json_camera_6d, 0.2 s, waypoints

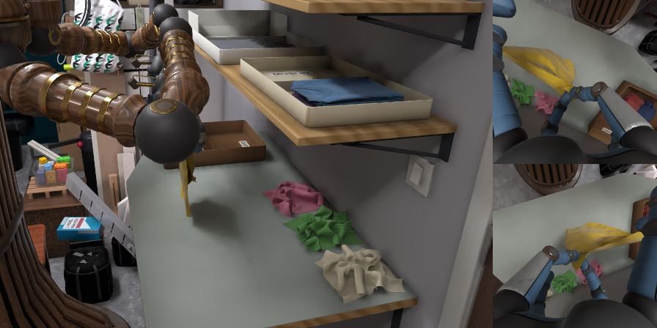R -192 -86 1264, -8 79 61, 69 -39 60, 0, tips 0 0 172, 146 0 157, 0 17 176, -85 0 179. L -242 -175 1466, 3 98 18, -99 1 12, 0, tips 0 -1 171, 139 0 161, 1 -19 177, -146 0 158. Camera 1552, 3 -91 -41
{"right": {"position": [-0.192, -0.086, 1.264], "rotation": [-0.715, -0.472, 0.516, 0.694, -0.392, 0.604], "gripper": 0.000, "thumb": [0.000, 0.000, 0.172], "index": [0.146, 0.000, 0.157], "middle": [0.000, 0.017, 0.176], "ring": [-0.085, 0.000, 0.179]}, "left": {"position": [-0.242, -0.175, 1.466], "rotation": [-0.114, 0.179, -0.977, -0.993, 0.007, 0.117], "gripper": 0.000, "thumb": [0.000, -0.001, 0.171], "index": [0.139, 0.000, 0.161], "middle": [0.001, -0.019, 0.177], "ring": [-0.146, 0.000, 0.158]}}

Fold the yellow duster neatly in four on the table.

{"right": {"position": [-0.192, -0.086, 1.264], "rotation": [-0.715, -0.471, 0.517, 0.695, -0.391, 0.604], "gripper": 0.000, "thumb": [0.000, 0.011, 0.164], "index": [0.146, 0.000, 0.157], "middle": [0.000, 0.004, 0.169], "ring": [-0.085, 0.000, 0.179]}, "left": {"position": [-0.242, -0.176, 1.465], "rotation": [0.013, 0.178, -0.984, -1.000, 0.025, -0.008], "gripper": 0.000, "thumb": [0.000, -0.010, 0.164], "index": [0.140, 0.000, 0.161], "middle": [0.000, -0.005, 0.169], "ring": [-0.146, 0.000, 0.158]}}
